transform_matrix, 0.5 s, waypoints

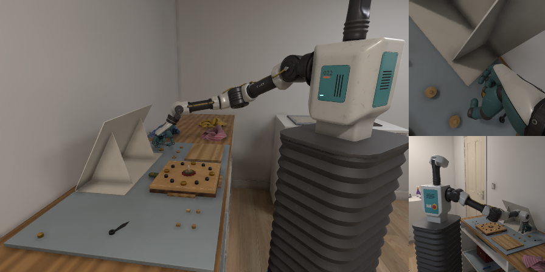R 379 -681 40, -8 10 -99, 94 -31 -10, 23, tips 16 21 107, 17 73 107, 6 43 74, -10 40 66, -21 39 60. Base. Camera 775 398 434, -49 -82 -28, -86 51 0
matrix: 0.321 0.944 -0.076 0.379 0.944 -0.314 0.099 -0.681 0.069 -0.104 -0.992 0.040; gripper: 0.023; thumb: 0.016 0.021 0.107; index: 0.017 0.073 0.107; middle: 0.006 0.043 0.074; ring: -0.010 0.040 0.066; little: -0.021 0.039 0.060
base: 0.000 0.000 0.000

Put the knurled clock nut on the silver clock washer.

matrix: 0.494 0.870 0.002 0.381 0.870 -0.494 0.001 -0.728 0.002 0.001 -1.000 0.030; gripper: 0.022; thumb: 0.016 0.021 0.106; index: 0.016 0.073 0.108; ring: -0.010 0.040 0.065; little: -0.022 0.039 0.059
